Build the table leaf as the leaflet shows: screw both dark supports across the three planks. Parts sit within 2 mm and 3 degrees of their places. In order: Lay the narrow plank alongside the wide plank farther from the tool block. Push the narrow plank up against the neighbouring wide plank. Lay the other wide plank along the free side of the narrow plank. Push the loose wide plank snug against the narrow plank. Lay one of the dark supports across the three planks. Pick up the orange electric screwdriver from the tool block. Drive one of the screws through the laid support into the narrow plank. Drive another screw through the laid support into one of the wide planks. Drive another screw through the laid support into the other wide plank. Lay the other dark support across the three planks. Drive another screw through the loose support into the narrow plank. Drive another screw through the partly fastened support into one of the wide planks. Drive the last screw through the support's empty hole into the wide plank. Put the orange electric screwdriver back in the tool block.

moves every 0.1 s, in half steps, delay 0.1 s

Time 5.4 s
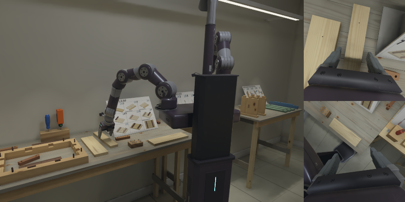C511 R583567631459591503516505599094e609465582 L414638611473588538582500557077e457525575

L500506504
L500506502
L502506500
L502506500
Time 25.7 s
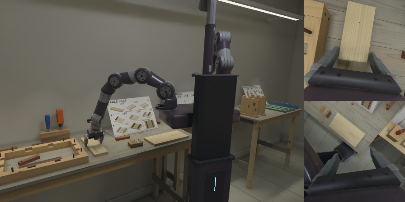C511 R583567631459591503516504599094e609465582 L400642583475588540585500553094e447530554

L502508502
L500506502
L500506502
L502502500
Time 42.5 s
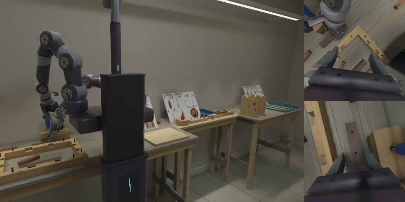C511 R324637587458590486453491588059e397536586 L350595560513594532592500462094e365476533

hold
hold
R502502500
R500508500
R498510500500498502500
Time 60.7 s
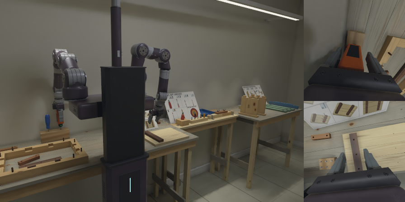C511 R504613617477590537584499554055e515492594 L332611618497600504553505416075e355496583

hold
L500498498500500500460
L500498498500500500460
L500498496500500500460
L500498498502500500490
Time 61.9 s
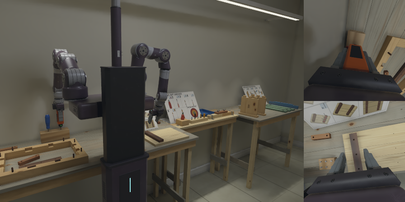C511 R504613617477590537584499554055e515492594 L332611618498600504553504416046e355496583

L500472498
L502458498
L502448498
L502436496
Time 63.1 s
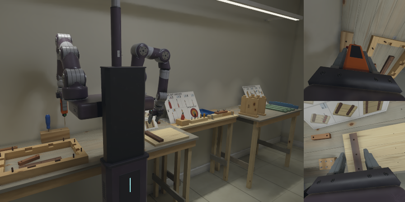C511 R504613617477590537584499554055e515492594 L346589608498600504554504416046e366473573

L591506434496500496500
L585506438
L575506443498500498500
L559506455
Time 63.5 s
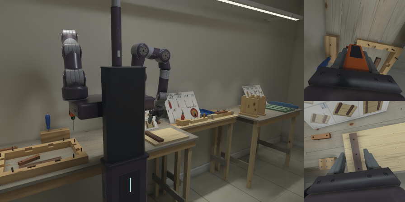C511 R504613617477590537584499554055e515492594 L366591595499600502554502416046e376468571

L541502469498500498500
L522500482
L508500492498500498500
hold
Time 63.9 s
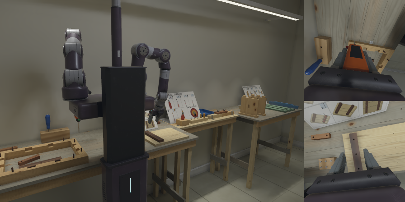C511 R504613616477590537584499554055e515492594 L375592588500600501554501416046e381467570

hold
hold
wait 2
L498500498502498500500
hold
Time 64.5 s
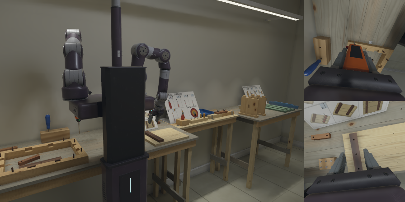C511 R504613616477590537584499554055e515492594 L376592588500600500554500416046e381468571

hold
hold
B499498500
B495492500
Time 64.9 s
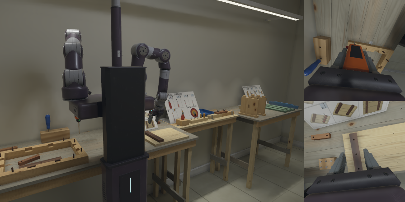C511 R504613616477590537584499554055e515492594 L376592588500600501555501416046e380468571

B490484500
B485475499
B480467499
B476460499
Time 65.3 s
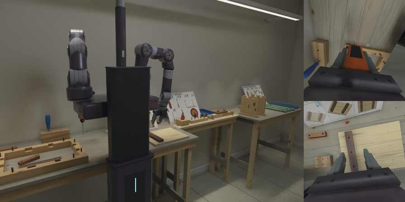C511 R513612616477590537584499554055e523492594 L384592588501600501555500416046e388468571

B472454499
B469449499
B467445499
B466443499
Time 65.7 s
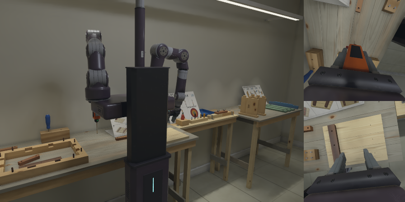C511 R538613617477590537584499554055e546492594 L409592589500600501554501416046e411468572

B465442499
B465443499
B466444499
B468447499
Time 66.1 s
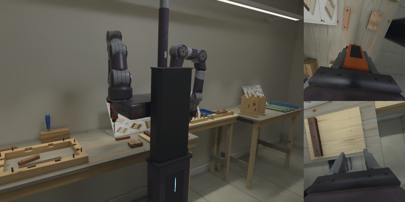C511 R568613618477590537584500554055e575492595 L439592590500600501554501416046e440468573

L498498498 B471451499
B474457499
B478464499
B482470500
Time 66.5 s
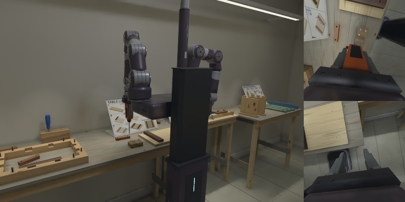C511 R592613618477590537585500553055e600492595 L464592591500600501554501416046e465468573

B487478500
B492488500
hold
hold
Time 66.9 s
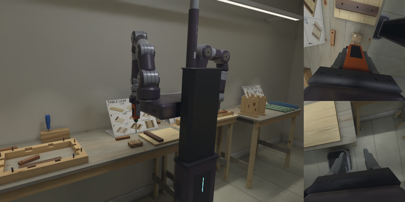C511 R602613618477590537585500553055e612492595 L473592591500600501554501416046e477468573

hold
hold
hold
hold
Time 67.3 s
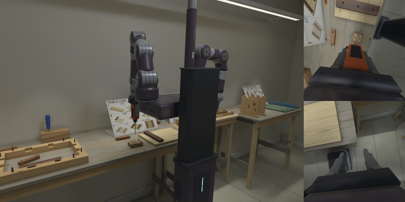C511 R600613618477590537585499553055e612492595 L472592591501600501554500416046e477468573

hold
hold
hold
hold
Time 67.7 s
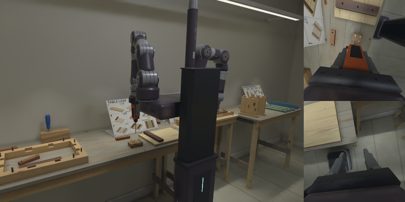C511 R601613618477590537585499553055e612492595 L473592591500600501554501416046e477468573

R488500506500494500460 L502502500
R474500515500488500460 L506510502
R455500529500478500460 L510516504
R437500541500470498478 L510520506
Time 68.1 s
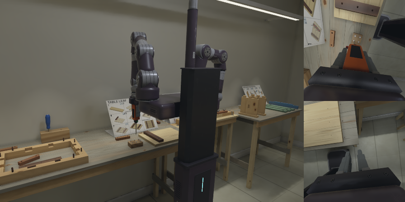C511 R597613620475590536581499559013e610492597 L473594591500600501554501416046e477469575

R425502549500464498500 L508518504
R421502550500462500500 L506512502
R419506546500462500500 L504504500
R415512542500464500500
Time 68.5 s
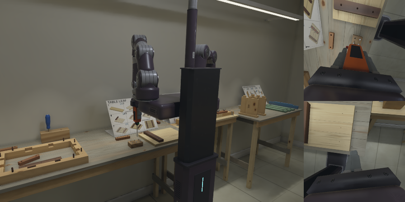C511 R581614631468591527562499578000e599492610 L475598593500600501554500416046e478473578

R411524532502466500500
R408534520502470502500
R406544512502472502500
R404550508500472500500
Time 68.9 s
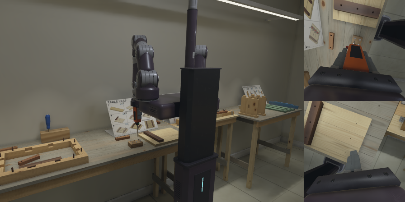C511 R561621638463591518542499591000e584498621 L475598593500600501554501416046e478473578

R410550506500476500500
R420550504502478502500
R444548501502484502500
R468544499502492502500
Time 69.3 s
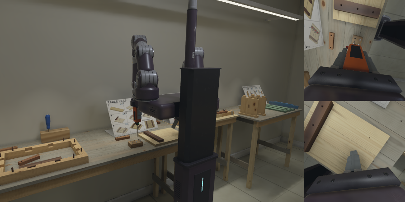C511 R542632640460591510525500597000e567510626 L475598593500600501554501416046e478473578

R488536498
R498530498
R500522498500500500500
R500514498
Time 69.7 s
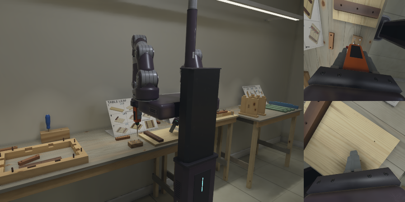C511 R539640640459591510523500597000e564518627 L475598593500600501554501416046e478473578

R498508498
R498512498
R498514500
hold
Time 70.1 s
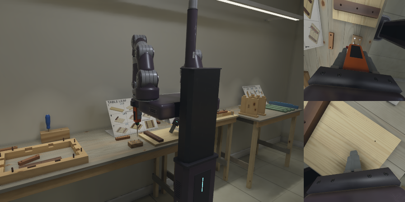C511 R540641640460591510523499597000e564520628 L475598592500600501554501416046e478473579

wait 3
L500498502
L502498504
hold
L500496504
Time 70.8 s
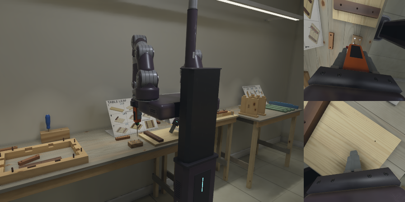C511 R540641640460591510523499597000e564520628 L475598593500600501554501416046e478473579

hold
hold
L502502502
L506506502
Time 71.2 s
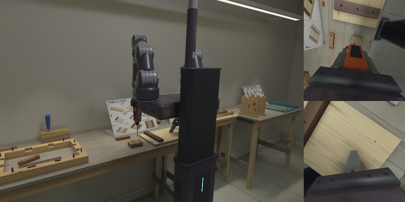C511 R540641640460591510523499597000e564520628 L475598593500600501554501416046e478473579

L510510504
L510514504498502500500
L506514504
L502512502
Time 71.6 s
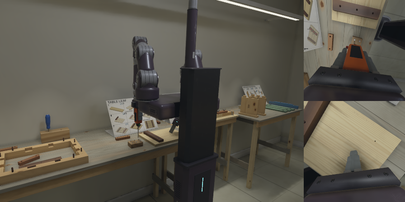C511 R540641640460591510523499597000e564520628 L477601593500600500553500415046e479475581

L500512502
L500510502
L500510500
L500510498
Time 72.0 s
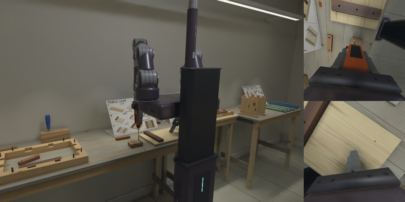C511 R540641640460591510523499597000e564520628 L477603594500600500553500415046e479478583

hold
L500510500
L500508500
L500504500
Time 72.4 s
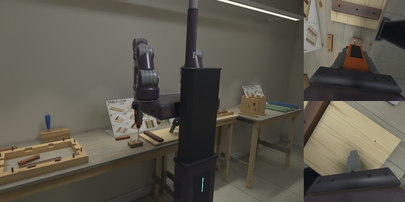C511 R540641640459591510523499597000e564520628 L477603594500600501553501415046e479478583

L500496502
L498484500
L500468502
L500454500
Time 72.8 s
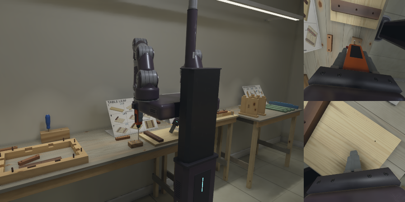C511 R540641640460591510523500597000e564520628 L477602594500600500553500415046e479477582

L500448502
L502446504
L516454514
L533466527
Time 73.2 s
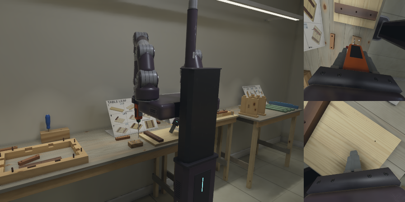C511 R540641640460591510523499597000e564520628 L477592594500600501553500415046e481468575

L555478547
L575486562
L583490570
L581496568
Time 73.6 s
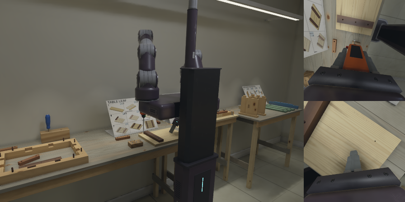C511 R540641640460591510523499597000e564520628 L488586603500600500553500415046e490466575

L563508551
L541520533
L520524518
L506522506
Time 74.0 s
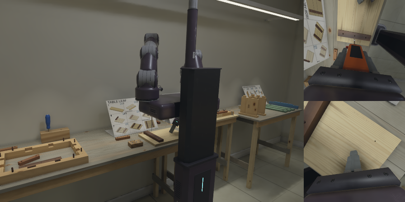C511 R540641640460591510523500597000e564520628 L502588614500600500553500415046e498471580

L500512500
hold
hold
hold
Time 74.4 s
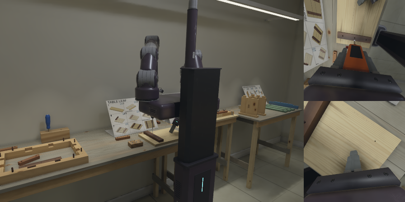C511 R540641640460591510523500597000e564520628 L503591614500600500553500415046e499473582

hold
hold
hold
L500500500
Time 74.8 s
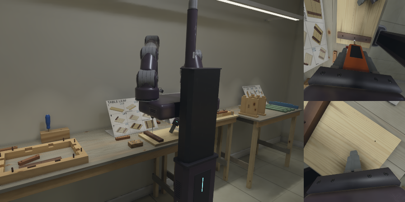C511 R540641640460591510523500597000e564520628 L503591614500600500553500415046e498473582

hold
hold
hold
hold
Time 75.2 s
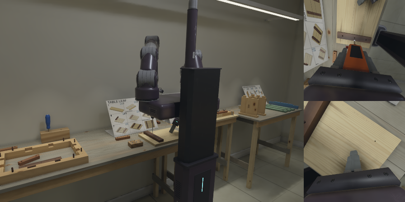C511 R540641640460591510523500597000e564520628 L503592614500600500553500415046e499473582

L500498502
L502502502
L504504502500498500500
L504506504
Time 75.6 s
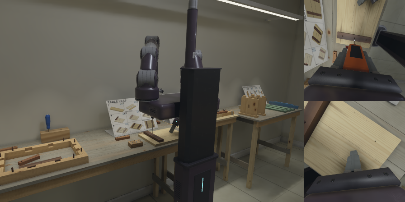C511 R540641640460591510523500597000e564520628 L503592614500600500553500415046e499473582

L502506504
L502508502
L502508500
L500506500
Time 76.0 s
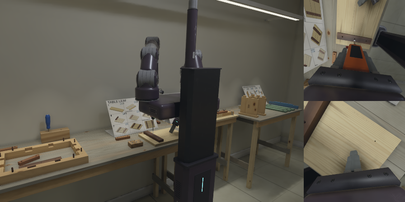C511 R540641640460591510523500597000e564520628 L504594615500600500554500416046e499475584

L500504500
L500506500
L500506500
L500506502
